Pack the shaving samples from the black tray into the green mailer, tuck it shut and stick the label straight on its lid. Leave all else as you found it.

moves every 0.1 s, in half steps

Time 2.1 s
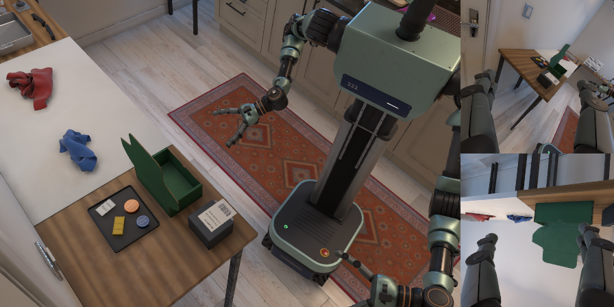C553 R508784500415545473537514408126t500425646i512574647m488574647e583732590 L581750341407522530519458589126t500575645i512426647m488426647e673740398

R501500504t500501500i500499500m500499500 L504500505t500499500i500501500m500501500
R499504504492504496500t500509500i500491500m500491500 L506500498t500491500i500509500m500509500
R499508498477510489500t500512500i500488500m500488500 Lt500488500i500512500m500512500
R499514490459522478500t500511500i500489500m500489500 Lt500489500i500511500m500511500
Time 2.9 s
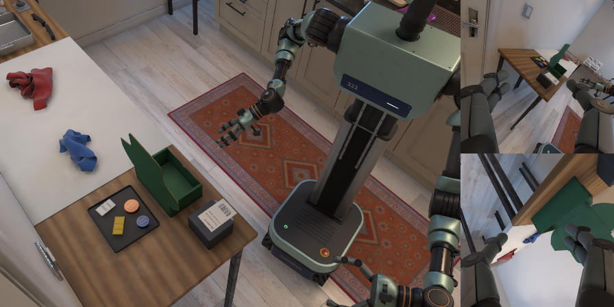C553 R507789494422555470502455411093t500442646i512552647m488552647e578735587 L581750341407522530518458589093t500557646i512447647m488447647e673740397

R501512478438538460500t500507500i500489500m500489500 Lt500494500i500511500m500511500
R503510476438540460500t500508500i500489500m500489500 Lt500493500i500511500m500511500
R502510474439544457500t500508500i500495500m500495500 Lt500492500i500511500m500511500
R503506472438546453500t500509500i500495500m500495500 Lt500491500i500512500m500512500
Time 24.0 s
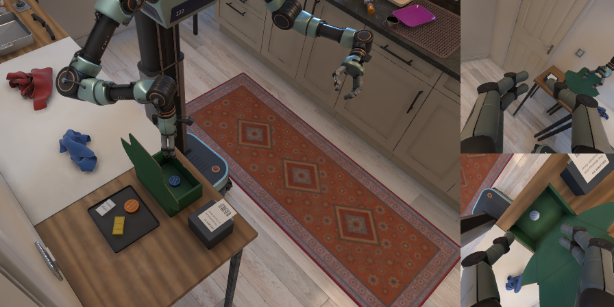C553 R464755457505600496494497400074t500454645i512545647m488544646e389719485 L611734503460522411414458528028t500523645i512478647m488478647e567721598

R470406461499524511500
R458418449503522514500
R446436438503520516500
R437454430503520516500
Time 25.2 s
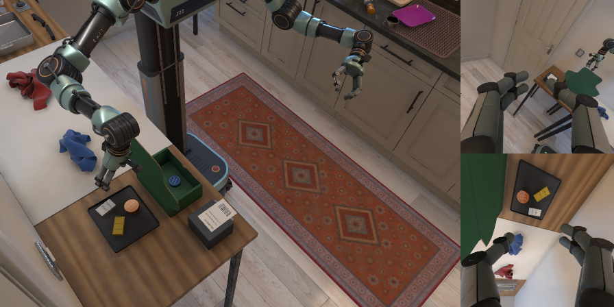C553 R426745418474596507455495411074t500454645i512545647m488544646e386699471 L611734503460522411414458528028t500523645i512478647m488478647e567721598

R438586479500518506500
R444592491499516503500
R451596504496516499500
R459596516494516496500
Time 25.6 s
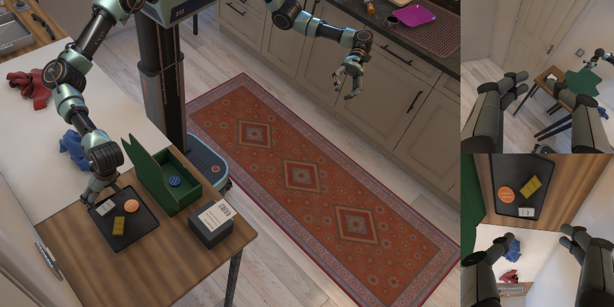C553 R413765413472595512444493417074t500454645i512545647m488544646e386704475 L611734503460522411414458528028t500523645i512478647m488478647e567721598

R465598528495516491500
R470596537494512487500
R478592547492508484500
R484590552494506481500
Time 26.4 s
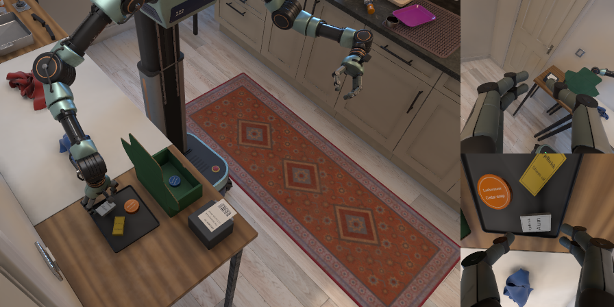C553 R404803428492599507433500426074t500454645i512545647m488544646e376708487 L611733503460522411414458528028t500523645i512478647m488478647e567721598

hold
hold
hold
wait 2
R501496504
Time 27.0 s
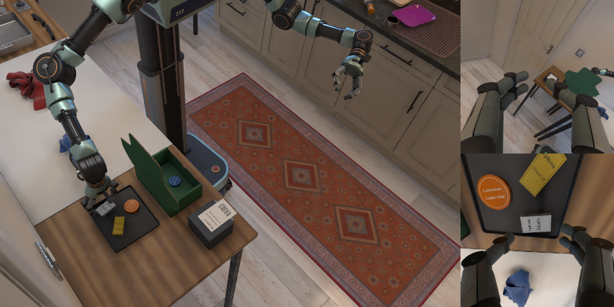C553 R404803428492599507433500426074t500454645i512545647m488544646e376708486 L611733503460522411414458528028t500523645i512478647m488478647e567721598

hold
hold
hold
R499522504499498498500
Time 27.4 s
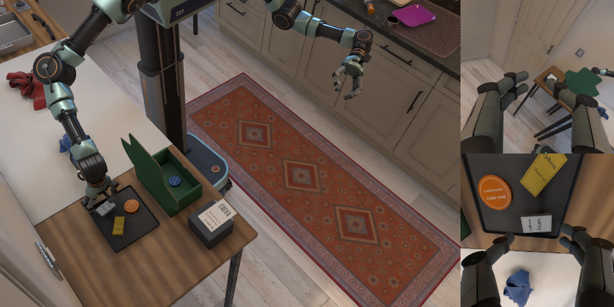C553 R404803428492599507433500426074t500454645i512545647m488544646e376707486 L611734503460522411414458528028t500523645i512478647m488478647e567721598

R502544506
R504552505
R503542501
R501524502
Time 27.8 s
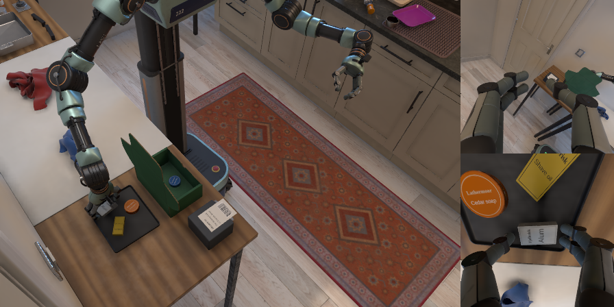C553 R405814428493599507434501425074t500454645i512545647m488544646e382717489 L611734503460522411414458528028t500523645i512478647m488478647e567721598

hold
hold
Rt500505500i500496500m500496500
R499498503t500512500i500488500m500488500
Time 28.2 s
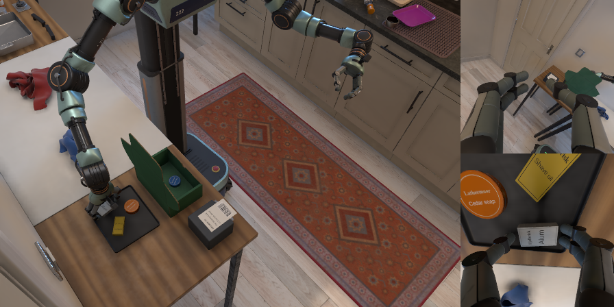C553 R404814428493599507434500425070t500456645i512543647m488543646e382718490 L611733503460522411414458528028t500523645i512478647m488478647e567721598

Rt500512500i500488500m500488500
Rt500501500i500499500m500499500
Rt500503500i500498500m500498500
Rt500507499i500496499m500496499
Rt500509498i500494499m500494499
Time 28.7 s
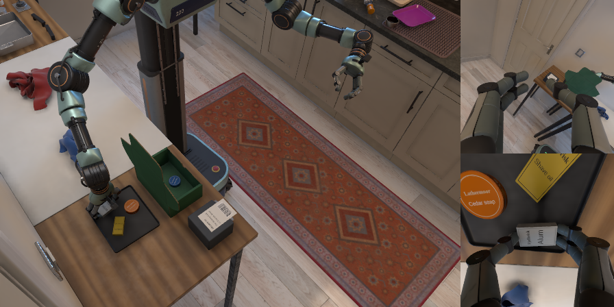C553 R404814428493599507434500425058t500462645i512538646m488537646e382718490 L611734503460522411414458528028t500523645i512478647m488478647e567721598

Rm500494499
Rt500509498i500492499m500492499
Rt500509499
hold
R499494503
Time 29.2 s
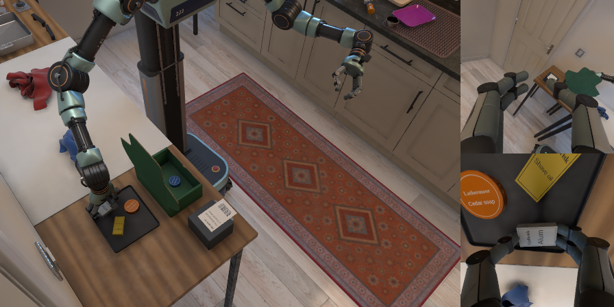C553 R404814428493599507434500425057t500463645i512537646m488537646e382718490 L611734503460522411414458528028t500523645i512478647m488478647e567721598

R496470506501502502500
R487446511500504506500
R468440523503512516500
R449448538508518525500
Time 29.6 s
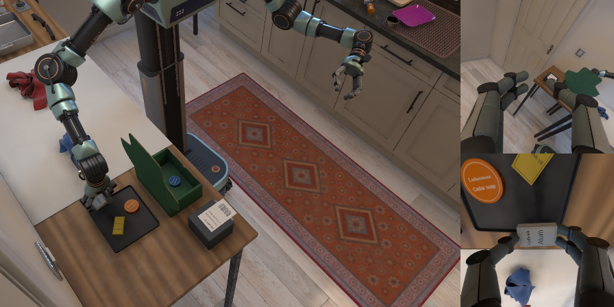C553 R399804432484598510429496429057t500463645i512537646m488537646e376709488 L611734503460522411414458529028t500523645i512478647m488478647e567721598

R441460549510520530500
R439468556511518532500
R437470563513516534500
R439472571515512533500
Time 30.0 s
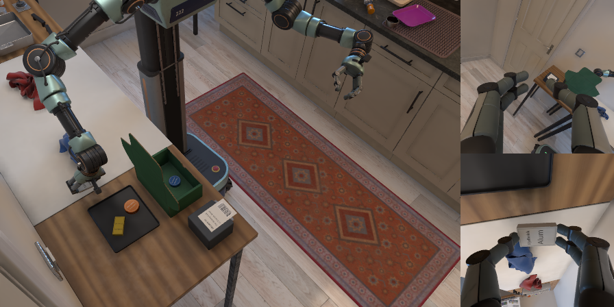C553 R386797444464591521423484438057t500463645i512537646m488537646e370700487 L611734503460522411414458528028t500523645i512478647m488478647e567721598

R443474580517506532500
R444474590517502532500
R452476596516498530500
R461476604516494528500
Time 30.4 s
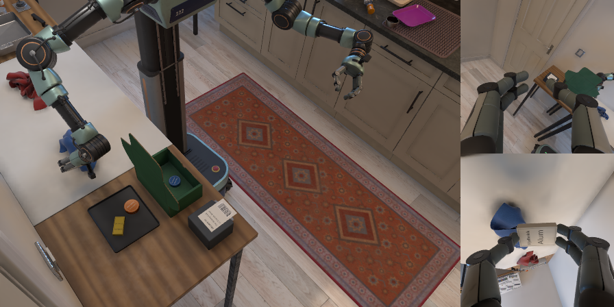C553 R374792464444577531428473436057t500463645i512537646m488537646e367694487 L611733503460522411414458528028t500523645i512478647m488478647e567721598

R473476608514490523500
R486476608510486518500
R501478609506482513500
R516478611503480509500
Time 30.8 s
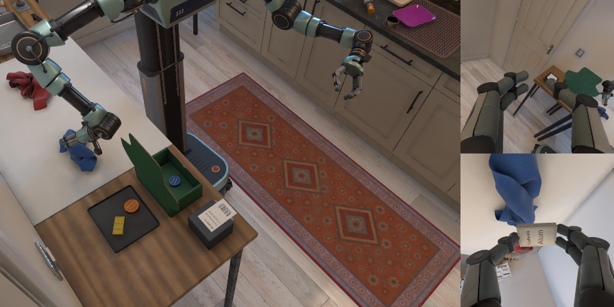C553 R372788487431567528441469426057t500463645i512537646m488537646e363689491 L611734503460522411414458528028t500523645i512478647m488478647e567721598

R535478604499478503500
R553480596494478494500
R574482576489480485500
R590484556488482477500
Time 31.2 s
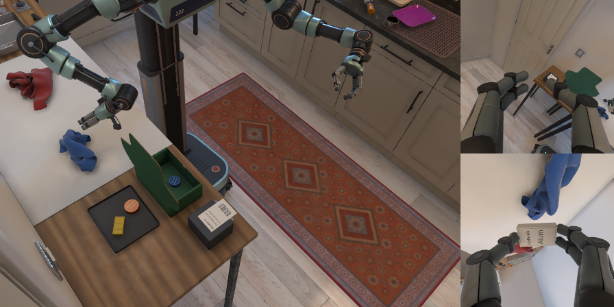C553 R385784505433573513451469419057t500463645i512537646m488537646e357700513 L611733503460522411414458529028t500523645i512478647m488478647e567721598

R601486525489484472500
R605490499490486470500
R604494476493488466500
R597498461496488468500
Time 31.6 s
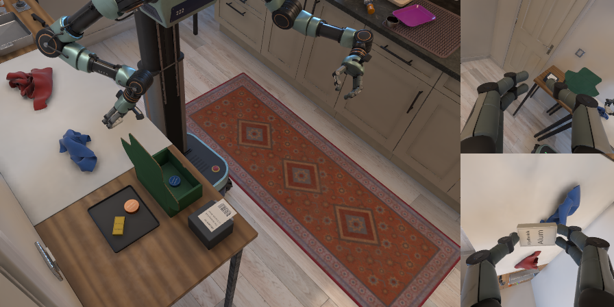C553 R405782505448585502452473416057t500463645i512537646m488537646e363714530 L611734504460522411414458528028t500523645i512478647m488478647e567721598

R594502447498488469500
R585504440501490470500
R579504434503490472500
R576504430504490475500
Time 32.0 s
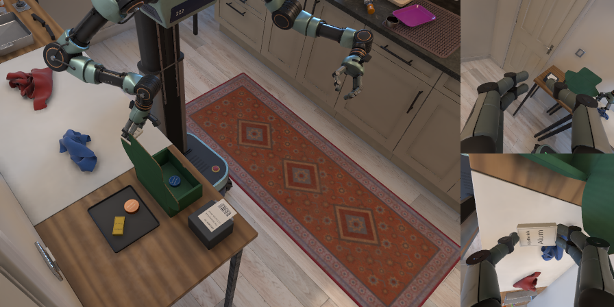C553 R427783490470596499455485412057t500463645i512537646m488537646e370721521 L611734503460522411414458528028t500523645i512478647m488478647e567721598

R576506424505488477500
R575508420504488480500
R569510418504488482500
R566512419506486481500
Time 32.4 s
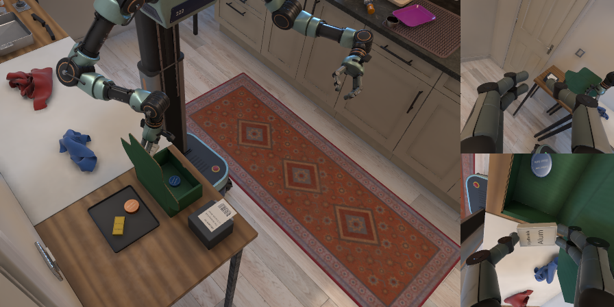C553 R444786472485599502462496408057t500463645i512537646m488537646e381728509 L611734503460522411414458528028t500523645i512478647m488478647e567721598

R553514432506488485500
R539516447503490491500
R520510470
R506502492499498498500
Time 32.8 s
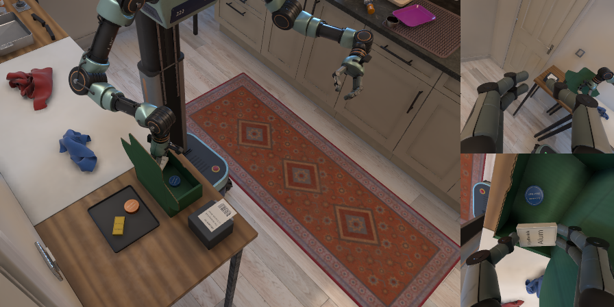C553 R451789462490599504467500405057t500463645i512537646m488537646e391733505 L611734503460522411414458528028t500523645i512478647m488478647e567721598

hold
hold
hold
hold
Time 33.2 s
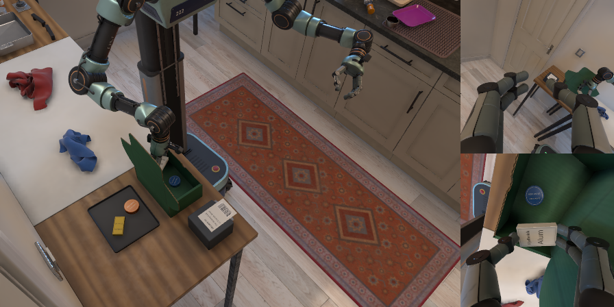C553 R451789462491599504468500405057t500463645i512537646m488537646e391733505 L611734503460522411414458528028t500523645i512478647m488478647e567721598

R498500501
hold
hold
hold
R498522501
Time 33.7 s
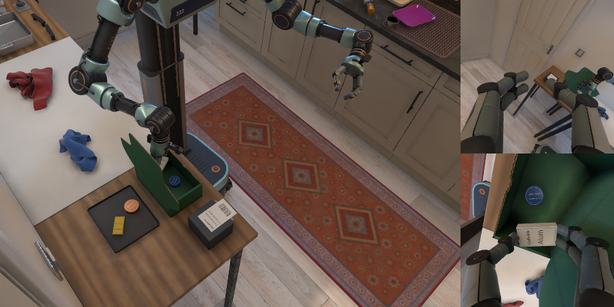C553 R451789462491599504468500405057t500463645i512537646m488537646e391733505 L611734503460522411414458528028t500523645i512478647m488478647e567721598

R498546501500502500500
R499564503
R501570502
R499568503498500501500
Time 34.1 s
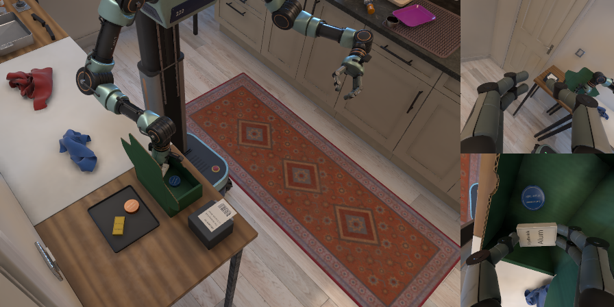C553 R451802462490599504467501406057t500463645i512537646m488537646e396737510 L611734503460522411414458528028t500523645i512478647m488478647e567721598

R499560503
R498546501
R498534501t500507499i500495499m500494499
R499516503t500502500i500498500m500498500
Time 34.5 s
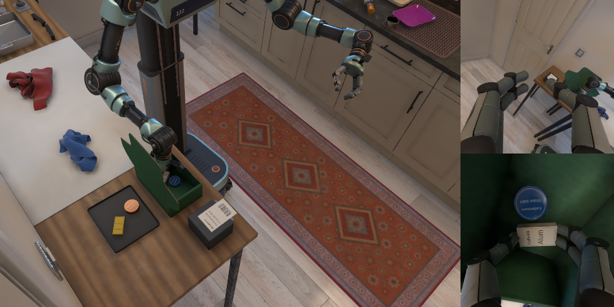C553 R451813462490599503467500406057t500463645i512537646m488537646e400740514 L611734503460522411414458528028t500523645i512478647m488478647e567721598

Rt500499500i500501500m500501500
Rt500498500i500502500m500502500
R498498501t500497500i500504500m500504500
Rt500497500i500504500m500504500
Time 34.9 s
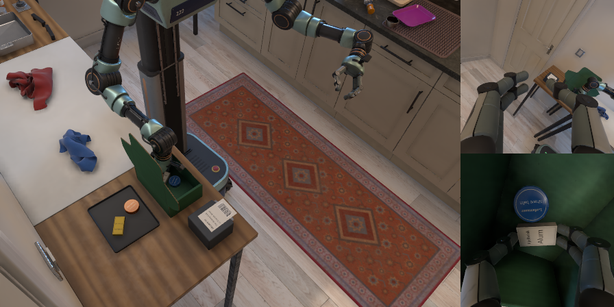C553 R451814462490599503467500406062t500460645i512539646m488539646e400740514 L611734503460522411414458528028t500523645i512478647m488478647e567721598

Ri500503500m500503500
Rt500498500
hold
hold
R499466503
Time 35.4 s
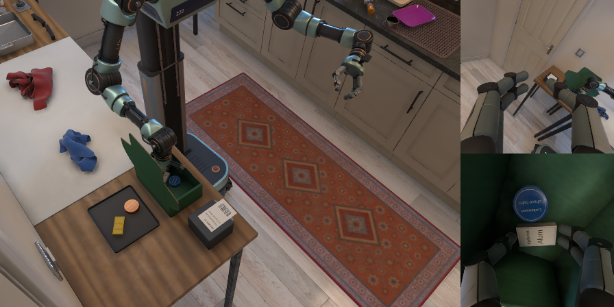C553 R451814462490599503467500406067t500457645i512542646m488542646e400740514 L611734503460522411414458528028t500523645i512478647m488478647e567721598

R499432503
R498410501
R499400503t500501500i500499500m500499500
R505392503499502498500
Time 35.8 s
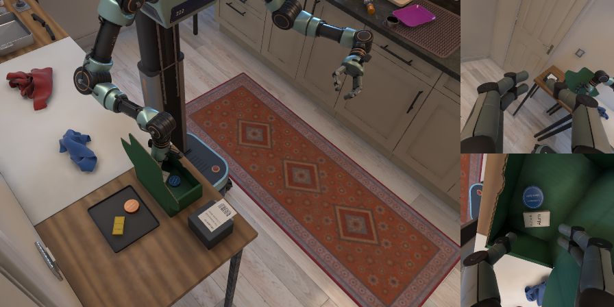C553 R451793462490600503467499406067t500457645i512542646m488541646e393735508 L611734503460522411414458529028t500523645i512478647m488478647e567721598

R512392504497504497500
R523392505492504494500
R533394504488504489500
R537400498489502487500
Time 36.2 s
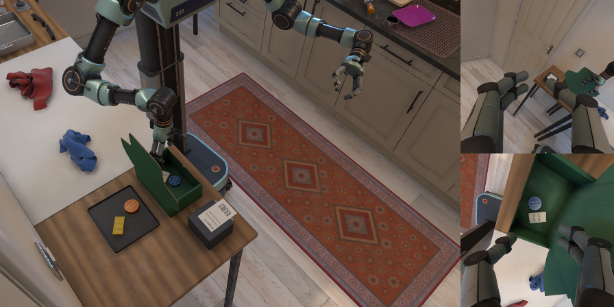C553 R457770462496600496464495407066t500458645i512541646m488541646e388728498 L611734503460522411414458528028t500523645i512478647m488478647e567721598

R539400489492500488500
R538402475494494487500
R533406461497488486500
R523412448501480485500
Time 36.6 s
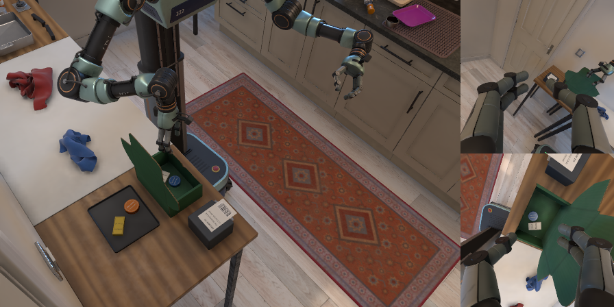C553 R466749455507599492469495405066t500458645i512541646m488541646e390720485 L611734503460522411414458528028t500523645i512478647m488478647e567721598

R514418434506476485500
R499434422509472489500
R487446410511468490500
R471468406512468492500
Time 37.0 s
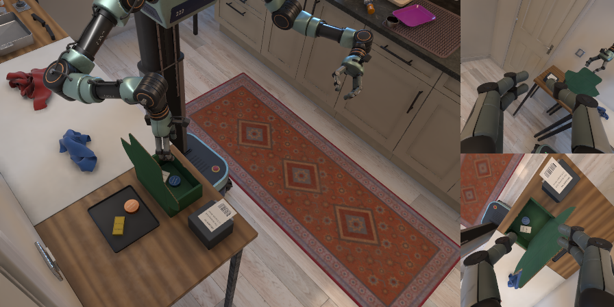C553 R465736437516599502491504401066t500458645i512541646m488541646e389703472 L611734503460522411414458528028t500523645i512478647m488478647e567721598

R455484403513468496500
R442504410512470498500
R436524422509474501500
R428542436505480503500
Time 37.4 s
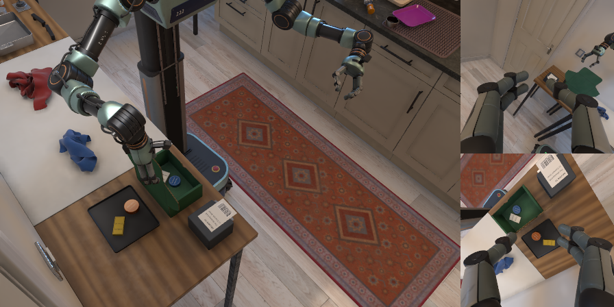C553 R453739418515598514511513401066t500458645i512541646m488541646e393702468 L611734503460522411414458528028t500523645i512478647m488478647e567721598

R426556449503484503500
R425568466499490503500
R431580483495494504500
R437586500493498504500
